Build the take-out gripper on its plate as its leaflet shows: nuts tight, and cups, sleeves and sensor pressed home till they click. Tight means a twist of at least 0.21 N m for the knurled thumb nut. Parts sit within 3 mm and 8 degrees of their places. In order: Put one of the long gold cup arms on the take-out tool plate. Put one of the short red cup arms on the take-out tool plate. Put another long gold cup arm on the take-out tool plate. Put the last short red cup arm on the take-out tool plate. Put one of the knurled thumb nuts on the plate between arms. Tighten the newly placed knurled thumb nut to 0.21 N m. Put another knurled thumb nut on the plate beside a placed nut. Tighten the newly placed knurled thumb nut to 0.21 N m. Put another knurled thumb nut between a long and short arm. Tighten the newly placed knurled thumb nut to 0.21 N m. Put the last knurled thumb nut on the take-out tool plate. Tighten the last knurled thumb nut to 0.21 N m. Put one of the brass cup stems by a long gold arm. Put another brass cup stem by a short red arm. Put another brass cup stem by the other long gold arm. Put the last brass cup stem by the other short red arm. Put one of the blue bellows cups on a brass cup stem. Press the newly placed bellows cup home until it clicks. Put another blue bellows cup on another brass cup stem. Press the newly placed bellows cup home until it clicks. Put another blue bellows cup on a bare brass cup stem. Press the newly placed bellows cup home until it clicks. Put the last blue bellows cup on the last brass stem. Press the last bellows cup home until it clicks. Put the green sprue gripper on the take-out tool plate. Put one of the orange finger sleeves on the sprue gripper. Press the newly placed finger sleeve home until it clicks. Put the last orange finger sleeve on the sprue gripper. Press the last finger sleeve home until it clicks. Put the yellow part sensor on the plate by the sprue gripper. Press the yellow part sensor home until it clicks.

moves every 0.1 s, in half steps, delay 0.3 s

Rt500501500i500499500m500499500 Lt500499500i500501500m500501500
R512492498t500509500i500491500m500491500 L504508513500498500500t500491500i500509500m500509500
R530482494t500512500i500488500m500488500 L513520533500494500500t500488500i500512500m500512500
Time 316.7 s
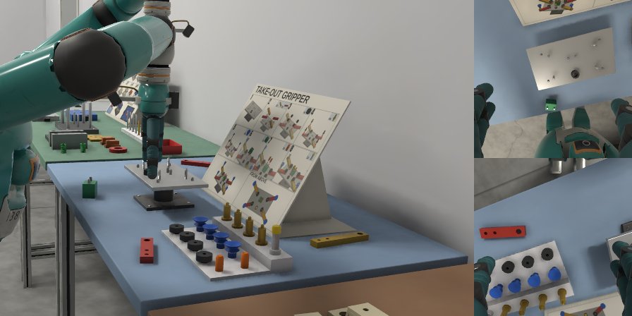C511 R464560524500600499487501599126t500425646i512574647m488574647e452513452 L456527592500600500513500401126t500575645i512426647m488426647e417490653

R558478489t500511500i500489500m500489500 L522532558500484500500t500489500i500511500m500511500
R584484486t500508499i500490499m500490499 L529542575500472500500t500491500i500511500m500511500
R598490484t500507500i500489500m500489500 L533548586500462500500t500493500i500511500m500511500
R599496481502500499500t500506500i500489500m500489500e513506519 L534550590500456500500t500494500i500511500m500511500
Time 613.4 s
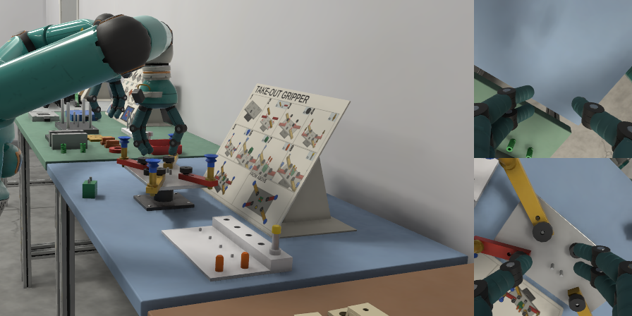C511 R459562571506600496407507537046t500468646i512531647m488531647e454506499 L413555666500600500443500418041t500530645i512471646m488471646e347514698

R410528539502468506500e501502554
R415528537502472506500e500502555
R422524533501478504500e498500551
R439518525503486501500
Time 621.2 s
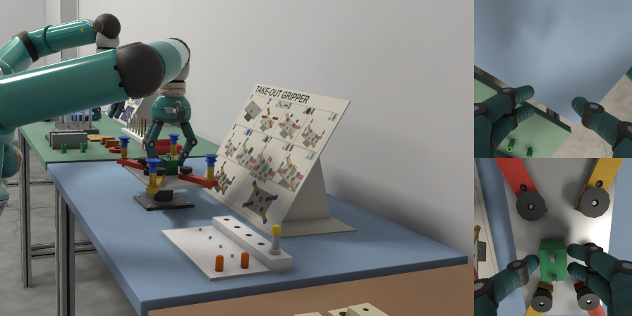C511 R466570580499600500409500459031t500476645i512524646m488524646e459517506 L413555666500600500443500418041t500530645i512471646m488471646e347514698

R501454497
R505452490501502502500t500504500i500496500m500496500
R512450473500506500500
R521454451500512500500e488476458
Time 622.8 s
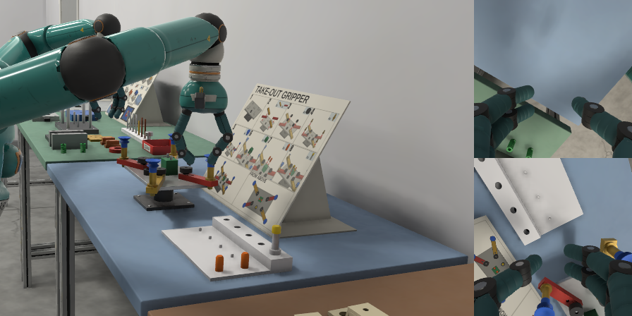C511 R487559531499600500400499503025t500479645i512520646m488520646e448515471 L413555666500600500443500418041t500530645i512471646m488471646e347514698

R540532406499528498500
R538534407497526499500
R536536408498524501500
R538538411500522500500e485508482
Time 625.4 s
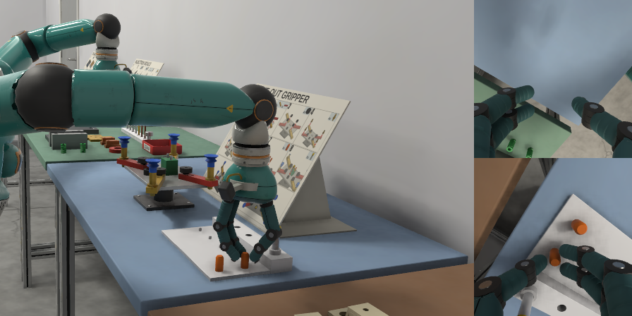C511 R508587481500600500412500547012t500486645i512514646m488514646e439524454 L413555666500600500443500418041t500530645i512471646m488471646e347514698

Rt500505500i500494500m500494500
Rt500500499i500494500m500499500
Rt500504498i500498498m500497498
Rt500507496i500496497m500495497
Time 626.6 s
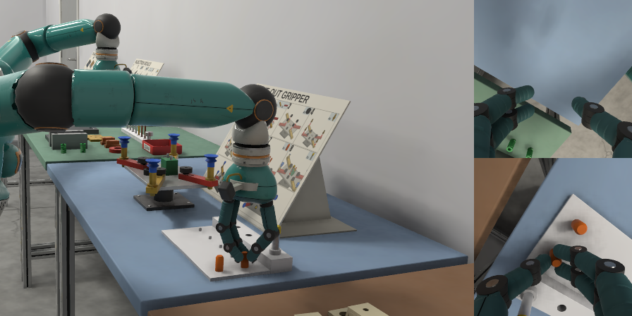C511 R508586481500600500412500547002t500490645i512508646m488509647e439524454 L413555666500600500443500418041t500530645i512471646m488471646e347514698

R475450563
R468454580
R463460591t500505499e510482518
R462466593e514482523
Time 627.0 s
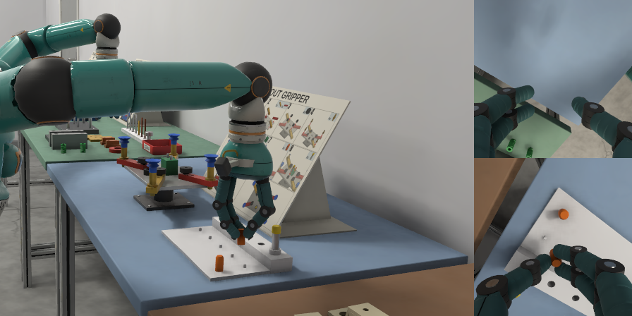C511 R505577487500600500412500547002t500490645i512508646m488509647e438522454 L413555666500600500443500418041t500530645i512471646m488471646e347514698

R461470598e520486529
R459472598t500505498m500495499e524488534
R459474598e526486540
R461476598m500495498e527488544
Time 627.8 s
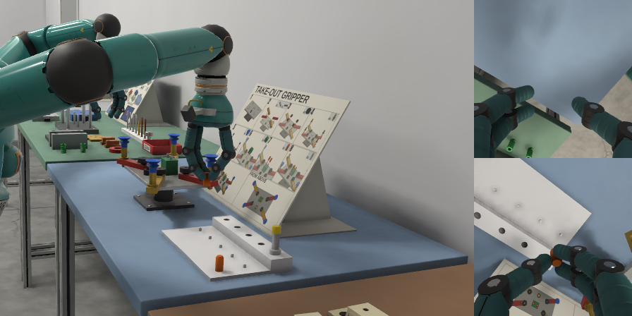C511 R489563527501600500412501547001t500490646i512508647m488509647e445516466 L413555666500600500443500418041t500530645i512471646m488471646e347514698

R461486598
R462486599e522482577
R460488600e517478581
R459492598
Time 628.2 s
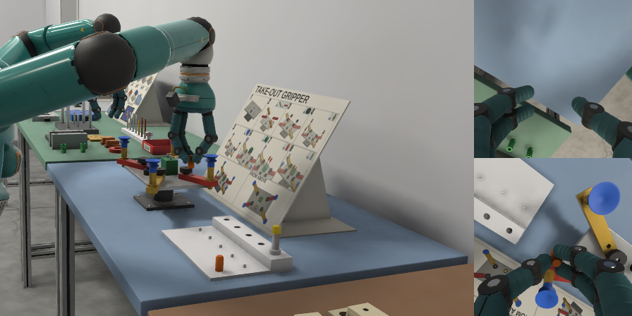C511 R480560548501600500412501547001t500490646i512508647m488509647e451513478 L413555666500600500443500418041t500530645i512471646m488471646e347514698

R460496596500500500500
R462500589
R471506571
R481512549
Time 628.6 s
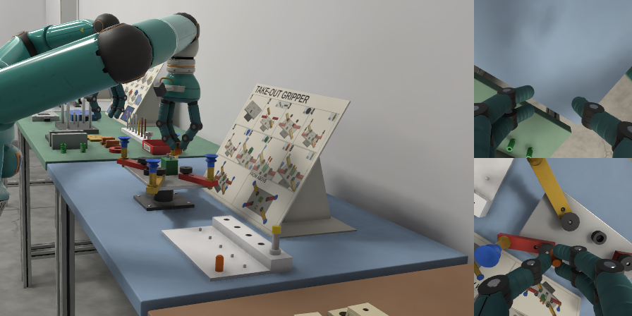C511 R472558569501600500412501547001t500490646i512508647m488509647e455510495 L413555666500600500443500418041t500530645i512471646m488471646e347514698

R491510524
hold
hold
hold
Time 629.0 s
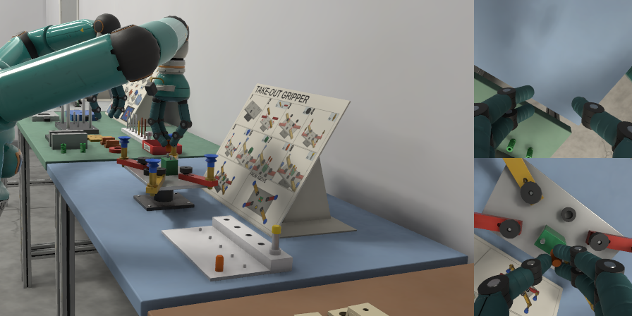C511 R466559583501600499412501547001t500490646i512508647m488509647e456510509 L413555666500600500443500418041t500530645i512471646m488471646e347514698

R499500498503500501500
R501500497503500503500
R501502497506500504500
R501502497e499498492
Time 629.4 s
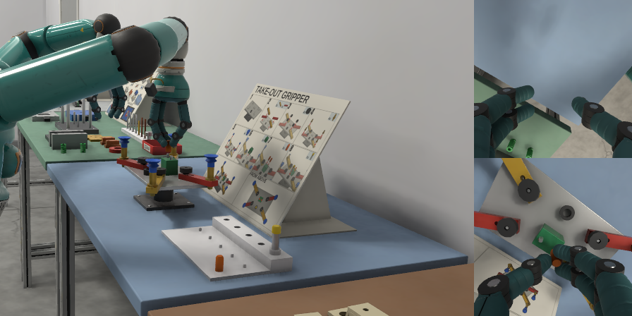C511 R466559583501600500412501547001t500490646i512508647m488509647e457510510 L413555666500600500443500418041t500530645i512471646m488471646e347514698

R501504497503500503500
R500506500
R500510500
R500512500
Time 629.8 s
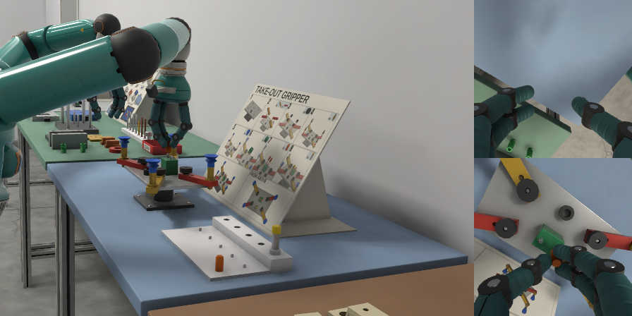C511 R466560582499600503412497547001t500490646i512508647m488509647e457510508 L413555666500600500443500418041t500530645i512471646m488471646e347514698

R500512500
R500510500
R500508500
hold
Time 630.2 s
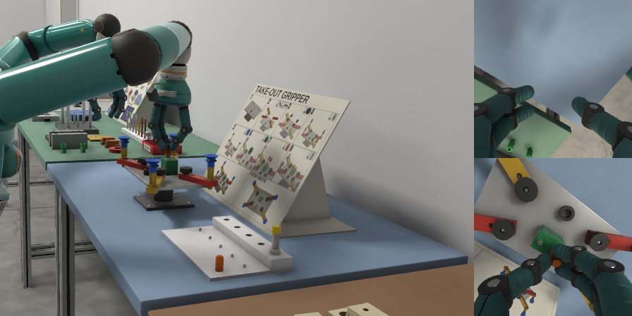C511 R466562582498600504412496547001t500490646i512508647m488509647e457512507 L413555666500600500443500418041t500530645i512471646m488471646e347514698

R500500500
hold
hold
hold
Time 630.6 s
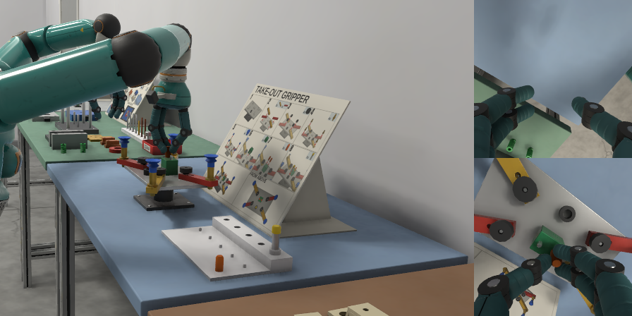C511 R466563582498600504412496547001t500490646i512508647m488509647e457512507 L413555666500600500443500418041t500530645i512471646m488471646e347514698

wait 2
Rt500504498m500496499
Rt500501500i500499500m500499500
Rt500499500i500501500m500501500
Rt500498500i500502500m500502500
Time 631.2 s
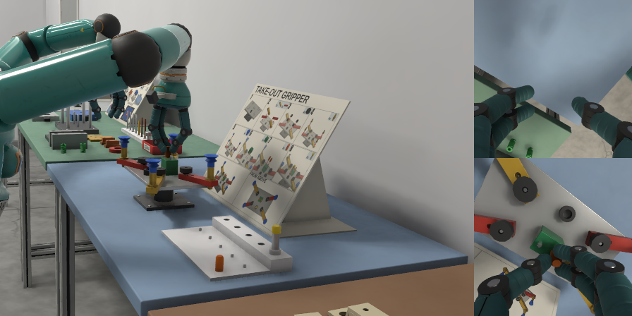C511 R466563582498600504412496547001t500490646i512508647m488509647e457512507 L413555666500600500443500418041t500530645i512471646m488471646e347514698

Rt500497500i500504500m500503500
Rt500496500i500505500m500505500
Rt500494500i500508500m500507500
Ri500508500m500507500
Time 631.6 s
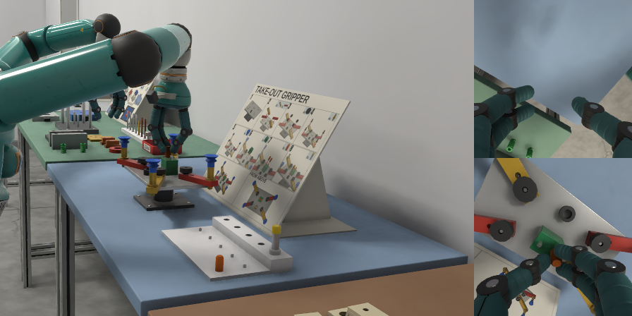C511 R466563582498600504412496547004t500489646i512509647m488511647e457512507 L413555666500600500443500418041t500530645i512471646m488471646e347514698

Ri500505500
Ri500501500m500501500
R500498500t500496500i500503500m500503500
R500492500t500491500i500507500m500507500
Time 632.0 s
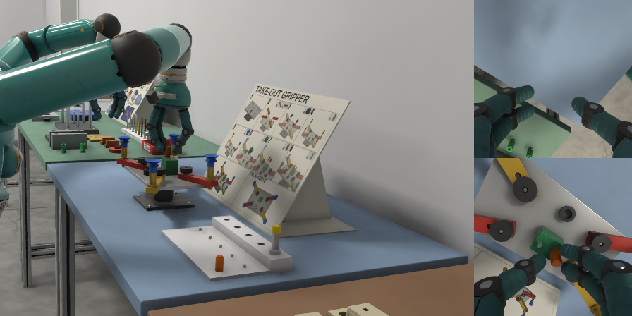C511 R466563582498600504412496547019t500483646i512518647m488518647e457512507 L413555666500600500443500418041t500530645i512471646m488471646e347514698

R500482500499500498500
R500478500496500493500
R496480501492500488500
R484490510489500487500
R470496517490500489500
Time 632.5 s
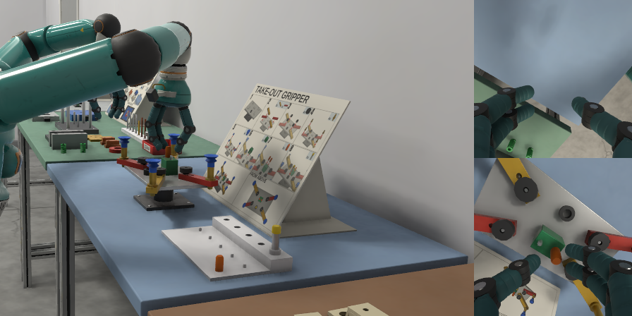C511 R466561582498600504412497547030t500476646i512523647m488523647e457511507 L413555666500600500443500418041t500530645i512471646m488471646e347514698

R465502520494500494500
R468504519497500497500
R480508511
R492512503
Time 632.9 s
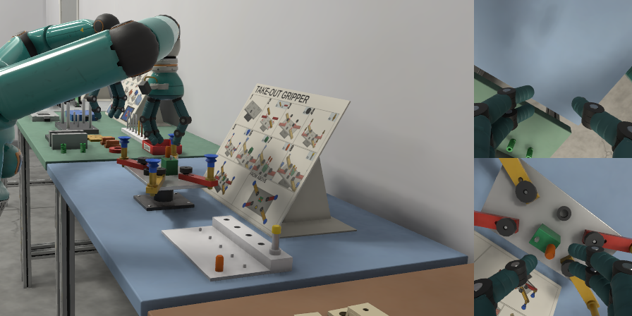C511 R463558584507600497412507547035t500474646i512525647m488525647e456507512 L413555666500600500443500418041t500530645i512471646m488471646e347514698

R499516498
R499518498
R499524498
R499528498
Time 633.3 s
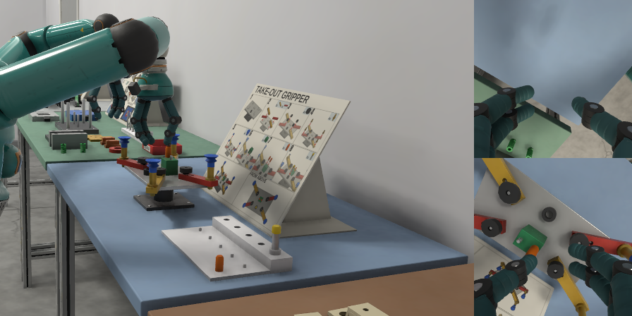C511 R459560587508600496412509547035t500474646i512525647m488525647e455507515 L413555666500600500443500418041t500530645i512471646m488471646e347514698

R501526497
R501526497
hold
Rt500499502
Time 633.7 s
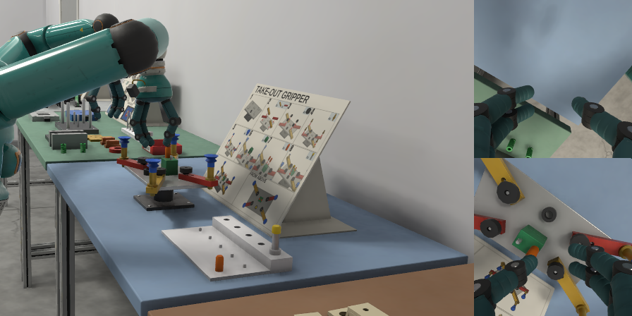C511 R458560587510599496412511547034t500474645i512525647m488525647e455507515 L412555666500600500443500418041t500530645i512471646m488471646e347514698

R501522497
R501508497
R503492495e497494492
R509482484t500499502
R520478472t500504501i500496500m500496500
R532486451t500505498i500497499m500497499
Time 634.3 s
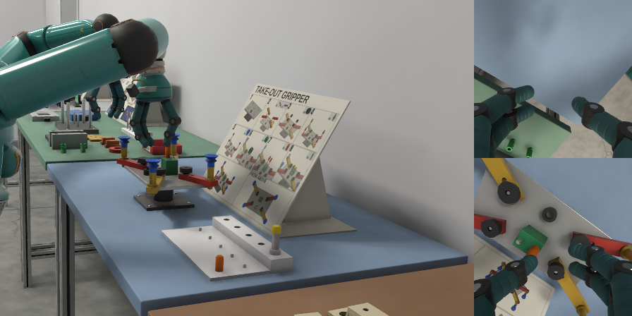C511 R459560586510599495412511547034t500474645i512525647m488525647e455507515 L412555666500600500443500418041t500530645i512471646m488471646e347514698

R544496430501500502500t500504499i500497500m500496500
R552504415i500498500e497508417
R552508409501500502500
R551512407501500504500
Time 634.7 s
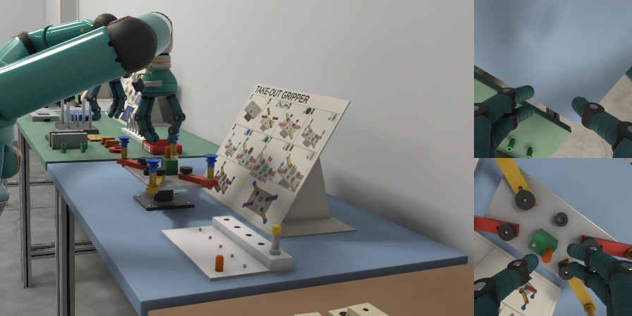C511 R464557579508600496412509547029t500477646i512522646m488523647e455507505 L413555666500600500443500418041t500530645i512471646m488471646e347514698

R548514406
R545514402501500502500
R543516403e477514425
R541516402501500502500e471510427
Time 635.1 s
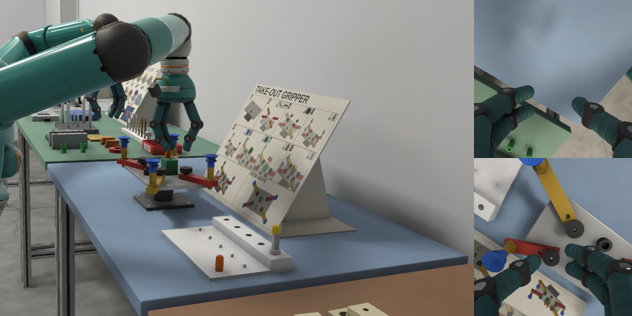C511 R473558562506600497412507547026t500478646i512521646m488521647e454510492 L413555666500600500443500418041t500530645i512471646m488471646e347514698

R539518402501500502500e471514434
R536520401501500502500e468514435
R534520400501500502500
R531518399501500502500
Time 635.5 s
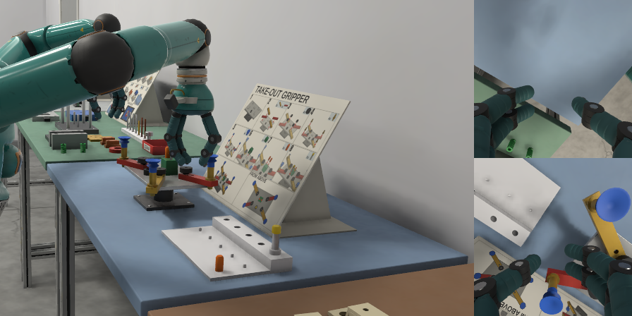C511 R483562541505600498412505547026t500478646i512521646m488521647e450513475 L413555666500600500443500418041t500530645i512471646m488471646e347514698

R529522399501500502500
R527522400501500502500
R525524399501500502500
R521524398501500502500
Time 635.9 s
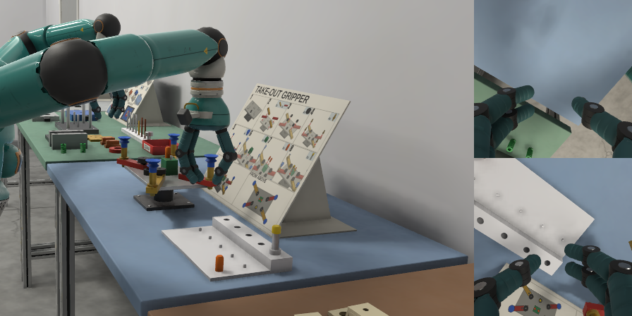C511 R490566519503600498412503546026t500478646i512521646m488521647e443516462 L413555666500600500443500418041t500530645i512471646m488471646e347514698

R519526399
R516528404
R512530411501500502500
R506530430
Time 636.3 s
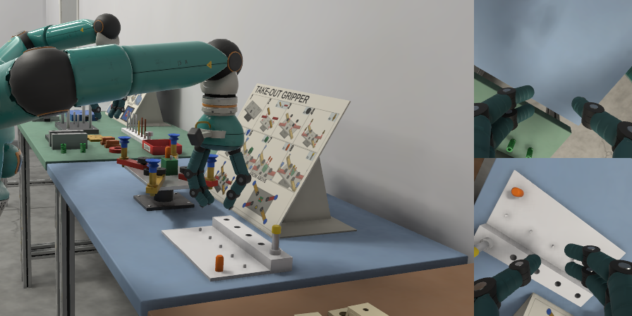C511 R495571498501600500411501546026t500478646i512521646m488521647e436519453 L413555666500600500443500418041t500530645i512471646m488471646e347514698

R504526454
R501516477
hold
hold
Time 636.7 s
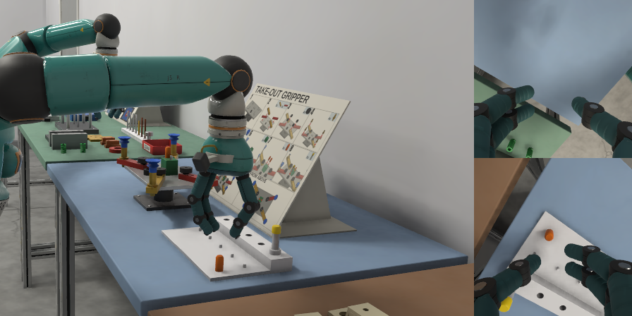C511 R498577479500600500411500546026t500478646i512521646m488521647e431521448 L413555666500600500443500418041t500530645i512471646m488471646e347514698

hold
R501520502t500504500i500496500m500496500
R501538502t500503499i500498500m500497499e500502500
R500540500t500503500i500497500m500497500
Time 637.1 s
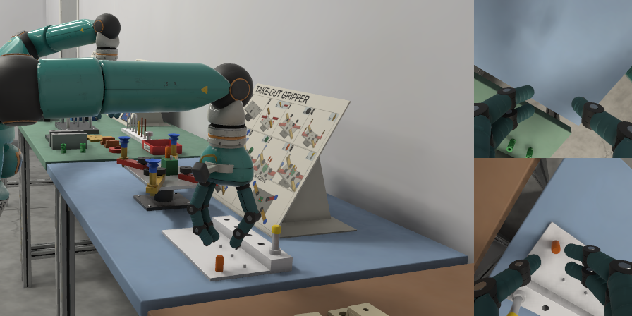C511 R498579476500600500411500546026t500478646i512521646m488521647e430522447 L413555666500600500443500418041t500530645i512471646m488471646e347514698

R500528500t500503499m500498499
R498516501t500505499i500496499m500496499
Rt500501500i500499500m500499500
Rt500504499i500497499m500497499
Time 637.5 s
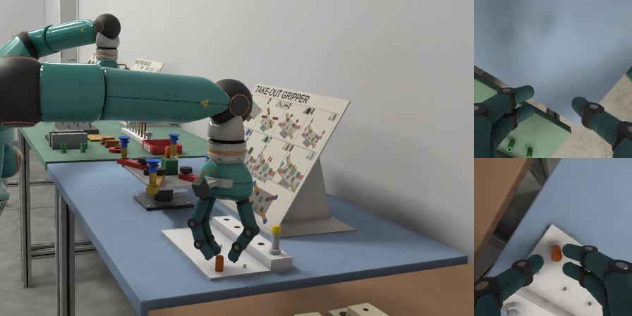C511 R498586476500600500411500546020t500481645i512518646m488518646e430522447 L413555666500600500443500418041t500530645i512471646m488471646e347514698

Rt500502501i500497501m500498501
Rt500503501i500496501m500496501
Rt500503501i500496501m500497501
Rt500504500i500495500m500495500
Rt500505500i500494500m500494500
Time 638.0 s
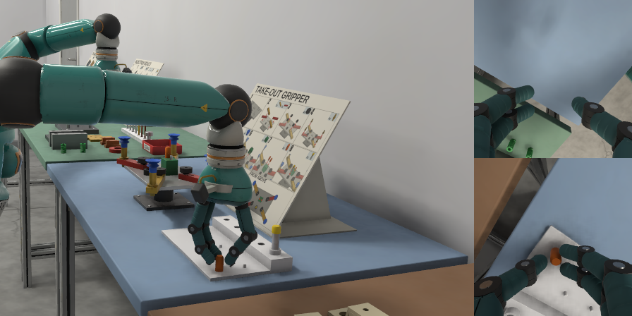C511 R498587477500600500411500546012t500486645i512515646m488515646e430522447 L413555666500600500443500418041t500530645i512471646m488471646e347514698

Rt500505500i500494500
Rt500499500i500499499m500494500
Rt500503499i500497498m500498499
Rt500506497i500494497m500497498
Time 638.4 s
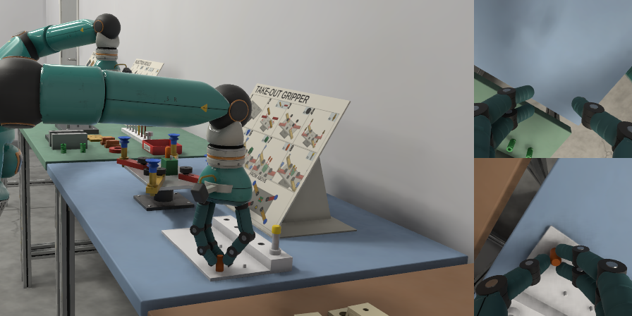C511 R498587477500600500411500546004t500489646i512511648m488510647e430522447 L413555666500600500443500418041t500530645i512471646m488471646e347514698

Ri500495498
Rm500498499
Rt500504499
hold
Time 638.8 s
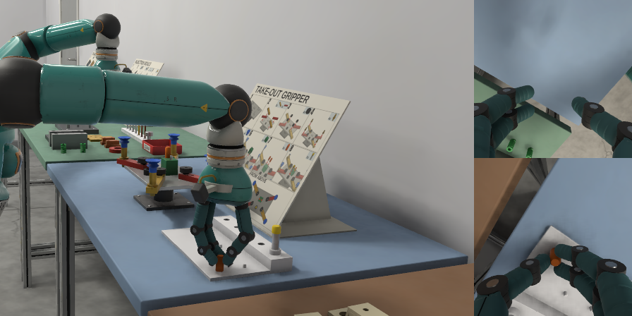C511 R498587477500600500411500546002t500490646i512509647m488508647e430522447 L413555666500600500443500418041t500530645i512471646m488471646e347514698

hold
R500486500
R499472503
R495458516500496500500
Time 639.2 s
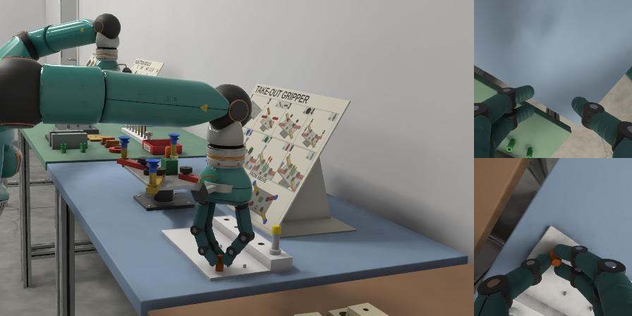C511 R498587477500600500411500546002t500490646i512509647m488508647e430522447 L413555666500600500443500418041t500530645i512471646m488471646e347514698

R491452535500490500500
R482452561500480500500
R476454584500470500500
R472460594500464500500e520484523
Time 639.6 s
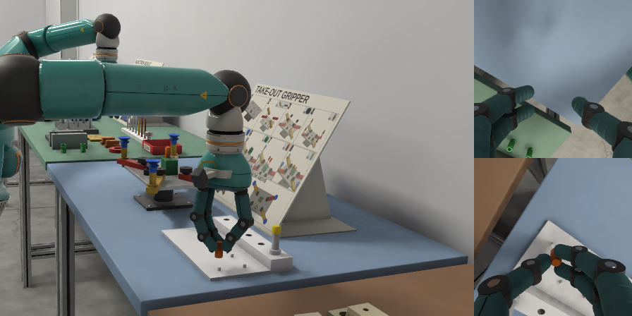C511 R497580479500600500410500544002t500490646i512509647m488508647e430521447 L413555666500600500443500418041t500530645i512471646m488471646e347514698

R474466593500464500500
R475472589500462500500
R476478584500462500500
R477480582500462500500
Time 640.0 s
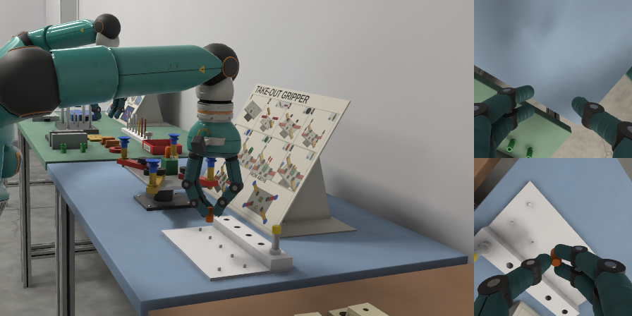C511 R492571496500600500403500524002t500490646i512509647m488508647e433519450 L413555666500600500443500418041t500530645i512471646m488471646e347514698

R477482582501462502500
R478484579501462502500
R479484577500462500500e529490541
R477486577500462500500e527488544
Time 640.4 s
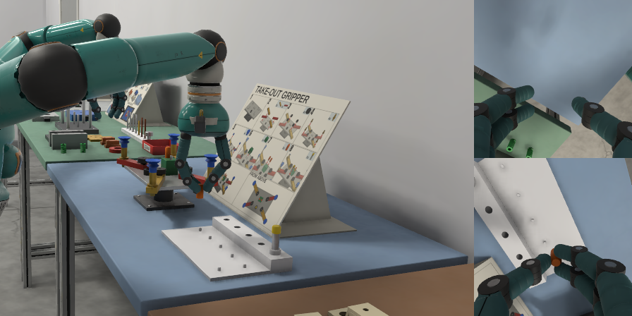C511 R487566514501600500400500496002t500490646i512509647m488508647e439517457 L413555666500600500443500418041t500530645i512471646m488471646e347514698

R476486580502462499500e529490547
R476488580502462499500e531494553
R478488579500462500500e529494556
R478488584500462500500e527490563
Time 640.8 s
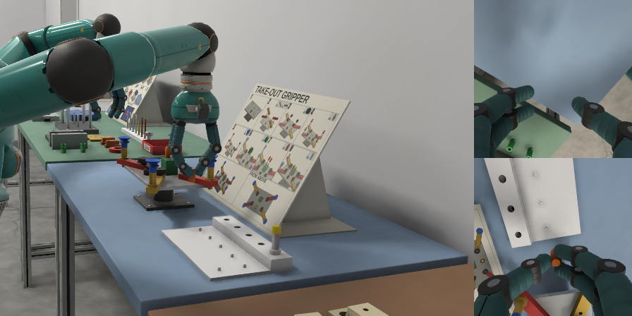C511 R482563531500600500405500468002t500490646i512509647m488508647e445516466 L413555666500600500443500418041t500530645i512471646m488471646e347514698

R475488589500462500500
R474490591500462500500
R473488596502464499500
R471492596502466499500
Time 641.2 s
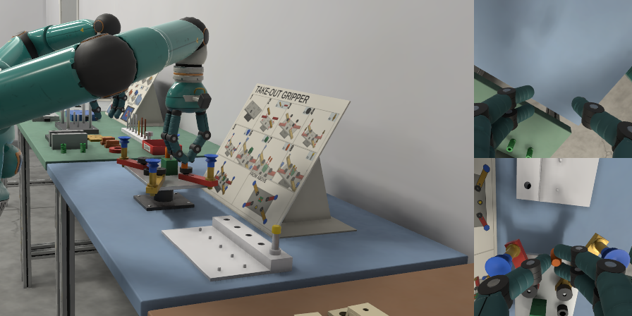C511 R477560549500600500418500442002t500490646i512509647m488508647e451514478 L413555666500600500443500418041t500530645i512471646m488471646e347514698

R472494592500470500500e513492582
R479500575500480500500e506490568
R486504553500490500500
R492504526503496501500
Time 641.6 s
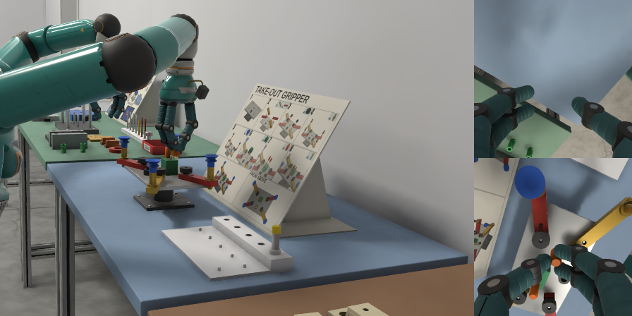C511 R471558569500600500436500423002t500490646i512509647m488508647e456513495 L413555666500600500443500418041t500530645i512471646m488471646e347514698

hold
R500500500
R500502500500500500500
hold
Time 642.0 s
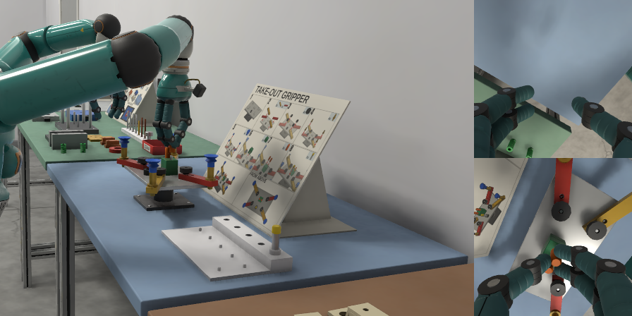C511 R468558579500600500442500418002t500490646i512509647m488508647e457512506 L413555666500600500443500418041t500530645i512471646m488471646e347514698

R499504498
R499508498501500502500
R499510498
R500510500
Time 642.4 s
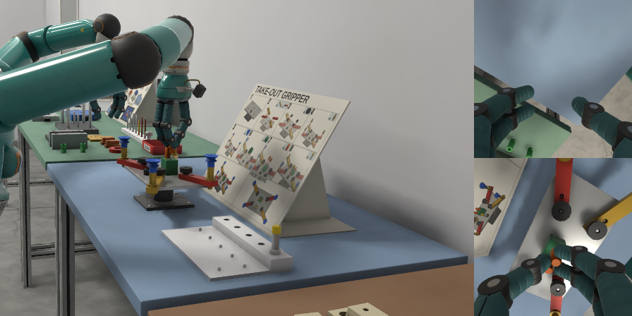C511 R468559578500600500442500418002t500490646i512509647m488508647e457513506 L413555666500600500443500418041t500530645i512471646m488471646e347514698

R500510500
R500512500
R500512500
R500510500
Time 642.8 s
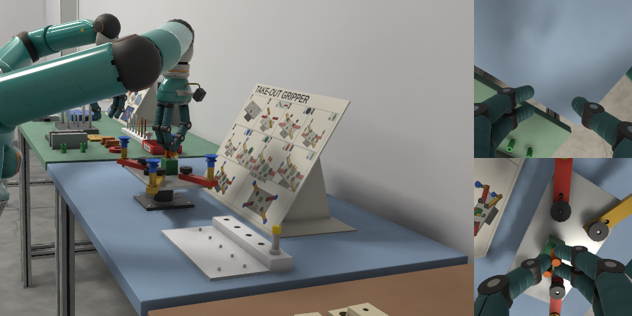C511 R468561578499600501442500418002t500490646i512509647m488508647e458514505 L413555666500600500443500418041t500530645i512471646m488471646e347514698

R500506500
R500500500
Rt500505498m500497499
hold
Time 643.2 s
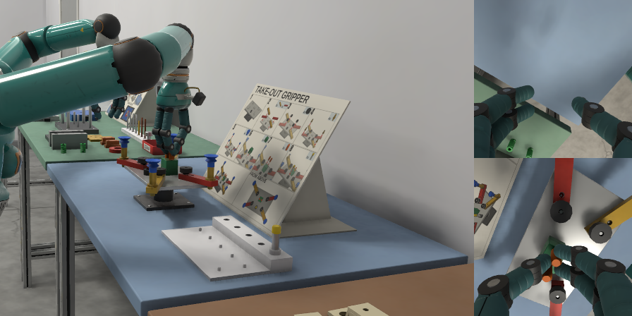C511 R468563578499600501442500418002t500490646i512509647m488508647e458515505 L413555666500600500443500418041t500530645i512471646m488471646e347514698

hold
hold
hold
Rt500504498
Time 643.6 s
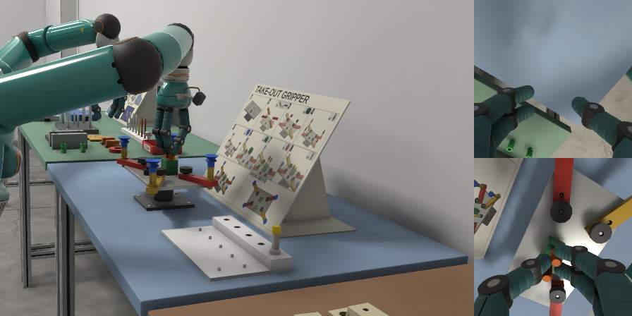C511 R468563578499600501442500418002t500490646i512509647m488508647e458515505 L413555666500600500443500418041t500530645i512471646m488471646e347514698

Rt500501498i500499499m500500499
Rt500496500i500504500m500505500
Rt500493500i500507500m500508500
Rt500493500i500507500m500508500
Ri500506500m500507500
Rt500498500i500503500m500503500
Ri500501500
